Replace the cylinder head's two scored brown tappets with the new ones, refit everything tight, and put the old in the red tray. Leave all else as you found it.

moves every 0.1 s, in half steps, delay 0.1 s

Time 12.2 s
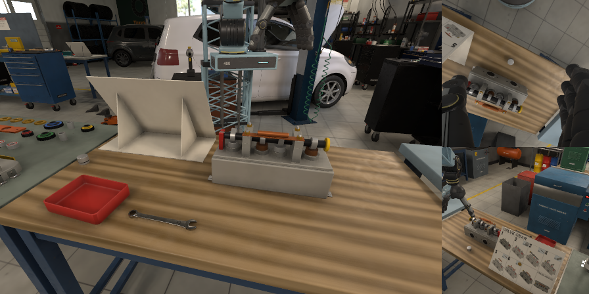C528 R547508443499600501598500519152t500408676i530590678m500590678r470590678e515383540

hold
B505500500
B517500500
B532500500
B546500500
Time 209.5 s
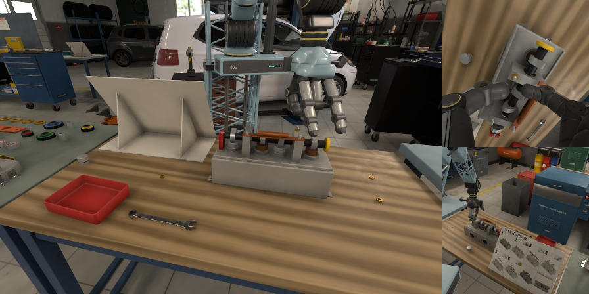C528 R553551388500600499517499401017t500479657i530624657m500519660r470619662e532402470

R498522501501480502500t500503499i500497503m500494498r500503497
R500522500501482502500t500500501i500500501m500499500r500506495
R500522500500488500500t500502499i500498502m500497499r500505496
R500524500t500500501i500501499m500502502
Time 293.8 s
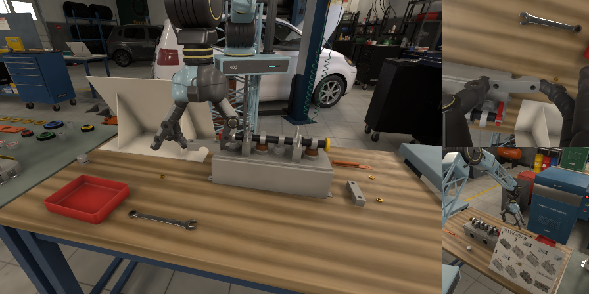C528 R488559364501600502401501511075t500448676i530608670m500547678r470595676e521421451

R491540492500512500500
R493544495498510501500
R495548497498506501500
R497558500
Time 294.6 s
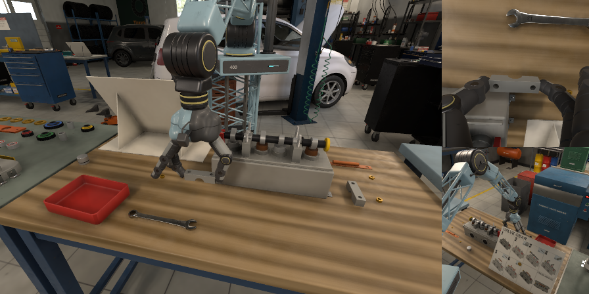C528 R485579362501600502402500521075t500448676i530608670m500547678r470595676e519435440

R501536502
R500520503
R500512500
R500510500500502500500
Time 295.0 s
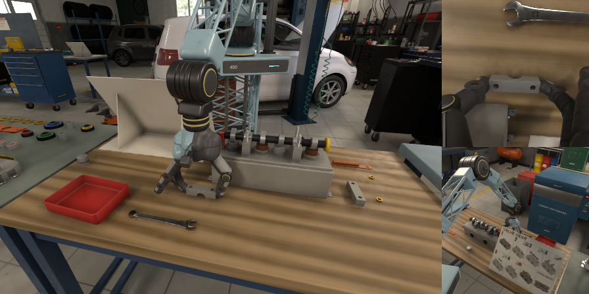C528 R485592362501600502402500521075t500448676i530608670m500547678r470595676e518441437

hold
hold
hold
Rt500517498m500475496
Rt500506499m500491499
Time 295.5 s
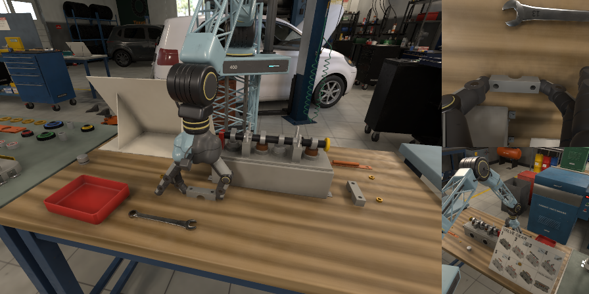C528 R486593362501600502402500522076t500448676i530608670m500548678r470595676e518442437

Rt500499500m500500501
Rm500501500
Rt500499500
hold
Rt500497500m500502500
R500498500t500493500i500505496m500508500r500510495
R500484500t500490500i500509494m500513500r500519489
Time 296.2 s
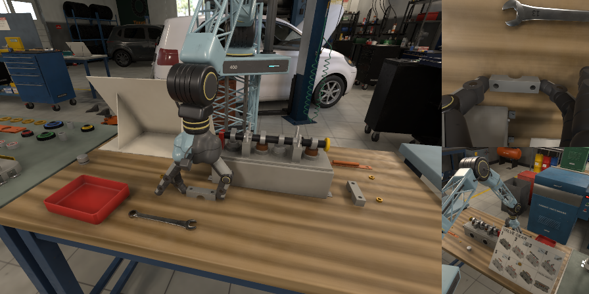C528 R485593362501600502402500522081t500445676i530608670m500550678r470595676e518442437

R500468500t500494500i500510493m500509500r500520488
R500456500i500511491m500503500r500518488
R501458502i500508493r500511492
R500474500i500505496r500507494
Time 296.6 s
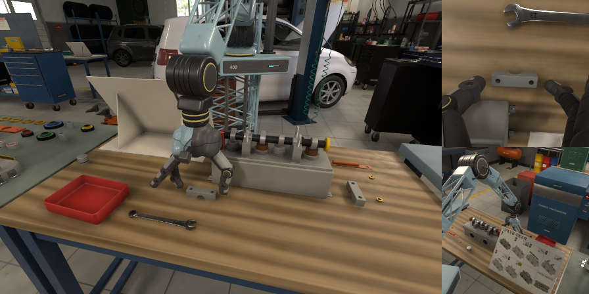C528 R485588362501600501402500522099t500438676i530619662m500560678r470616664e519439439

R500490500r500504496
Ri500505496
hold
R500496500t500502500m500499500r500501499
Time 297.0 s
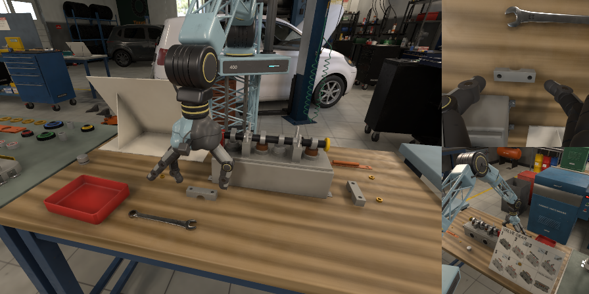C528 R485585362501600502402500522099t500438676i530624658m500560678r470623658e519437440

R500480500t500505500m500495500
R500460500t500509500m500492500
R500426500t500511500m500490500
R500400500m500489500
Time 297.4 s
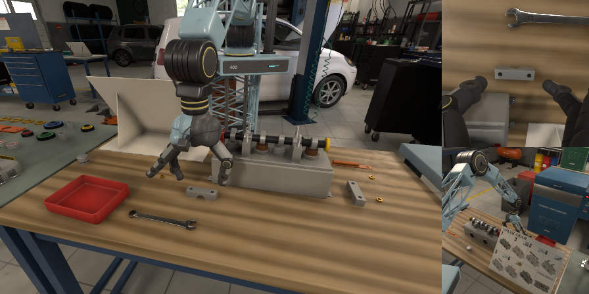C528 R485581362501600502402500522090t500442676i530623659m500556678r470624657e520434441

R500394500t500506500m500489500
R500406503t500507500m500488500
R501434502502496499500t500509500m500488500
R507456502502494499500t500511500m500488500
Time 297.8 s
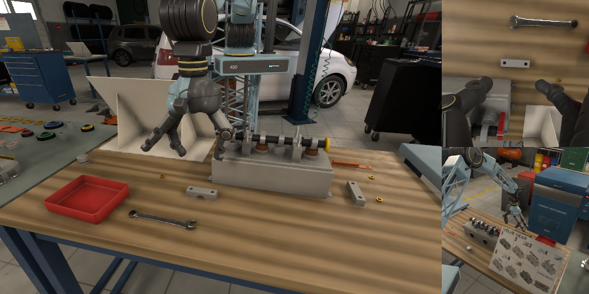C528 R485561363501600501403500522068t500451676i530623659m500542678r470624657e521423448

R512472505501488502500t500512500m500494500
R519474507501482502500t500512500m500495500
R529476512501476504500t500502500m500495499r500500501
R533478514501470504500t500508498i500499501m500483496r500497503
